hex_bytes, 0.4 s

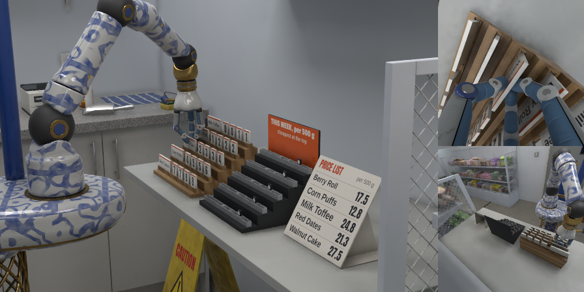R -95 459 1986, 5 100 3, 90 -5 44, 4, tips 0 -14 147, 6 4 146, -8 5 146. Base. Camera 571, -1 24 97, 100 2 0

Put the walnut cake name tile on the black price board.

7F58006C6800800800BFD8008F873C6F17646C891B7676C8800800800
